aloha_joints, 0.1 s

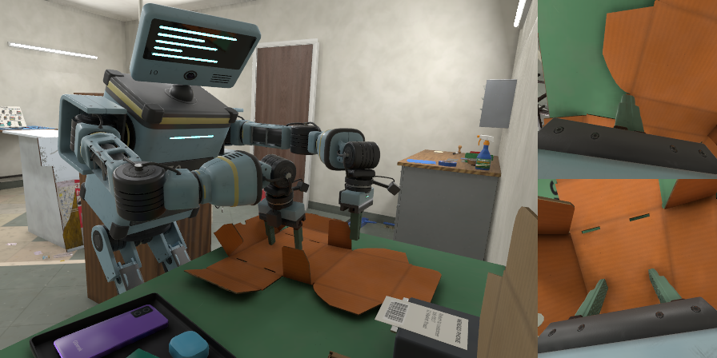R joints 102 18 -79 90 81 -82 -22, 510 7 17, -1 26 -96, 100 3 0, 72. L joints 116 10 -92 48 -90 87 -140, 659 109 50, 2 0 -100, 2 -100 0, 0. Torso joints 402. Base. Camera 962 -710 358, -57 80 -20, 81 59 4
[2.028, 0.169, -1.602, 0.845, -1.570, 1.519, -2.442, 0.00, 1.772, 0.308, -1.376, 1.568, 1.410, -1.429, -0.381, 0.65, 0.402, 0.000, 0.000, 0.000]

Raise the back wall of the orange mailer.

[2.080, 0.261, -1.632, 1.063, -1.570, 1.489, -2.315, 0.00, 1.761, 0.307, -1.384, 1.566, 1.400, -1.419, -0.379, 0.66, 0.402, 0.000, 0.000, 0.000]
